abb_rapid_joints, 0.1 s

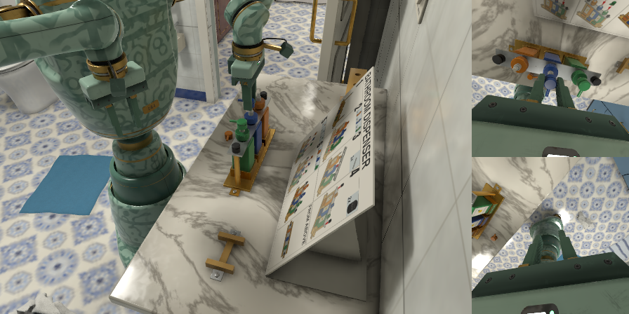R joints 120 52 -102 130 -108 104 -126, 362 -199 221, 0 0 -100, -19 -98 0, 33. L joints 111 23 -103 98 131 -97 124, 471 75 180, 1 1 -100, 37 -93 0, 23. Torso joints 333. Base. Camera 925 -487 638, -50 55 -66, 76 64 -4
T_ROB_R: MoveAbsJ [120.3,52.2,-101.7,130.0,-107.6,104.3,-125.8], vmax, fine, tool0;
T_ROB_R: g_MoveTo 32.7;
T_ROB_L: MoveAbsJ [111.3,22.9,-103.3,97.8,131.0,-97.3,123.7], vmax, fine, tool0;
T_ROB_L: g_MoveTo 22.9;
Set_torso [332.5];
Set_base [0.0,0.0,0.0];

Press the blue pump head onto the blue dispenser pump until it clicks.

T_ROB_L: MoveAbsJ [110.7,23.0,-103.4,97.5,130.2,-96.9,123.3], vmax, fine, tool0;
T_ROB_L: g_MoveTo 12.9;
